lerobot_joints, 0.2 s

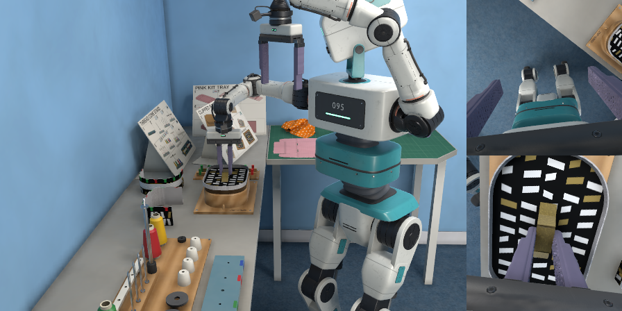R joints 96 96 -101 127 86 -86 -15, 304 -418 115, 0 0 -100, 72 -70 0, 24. L joints 156 -9 -124 51 -16 108 -130, 371 -32 522, 0 0 -100, 0 -100 0, 128. Torso joints 375. Base. Camera 1321 965 790, -57 -75 -34, -78 62 -4
{"right_j1.pos": 96.3, "right_j2.pos": 96.4, "right_j3.pos": -101.4, "right_j4.pos": 126.6, "right_j5.pos": 86.2, "right_j6.pos": -86.2, "right_j7.pos": -15.5, "right_grip.pos": 19, "left_j1.pos": 155.6, "left_j2.pos": -8.7, "left_j3.pos": -124.3, "left_j4.pos": 50.7, "left_j5.pos": -16.0, "left_j6.pos": 107.6, "left_j7.pos": -130.2, "left_grip.pos": 100, "t1.pos": 375.3, "forward.pos": 0.0, "left.pos": 0.0, "turn_left.pos": 0.0}

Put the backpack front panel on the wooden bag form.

{"right_j1.pos": 94.7, "right_j2.pos": 96.5, "right_j3.pos": -102.6, "right_j4.pos": 126.7, "right_j5.pos": 84.9, "right_j6.pos": -83.9, "right_j7.pos": -15.3, "right_grip.pos": 0, "left_j1.pos": 155.7, "left_j2.pos": -8.6, "left_j3.pos": -124.3, "left_j4.pos": 50.8, "left_j5.pos": -16.0, "left_j6.pos": 107.5, "left_j7.pos": -130.2, "left_grip.pos": 100, "t1.pos": 375.4, "forward.pos": 0.0, "left.pos": 0.0, "turn_left.pos": 0.0}
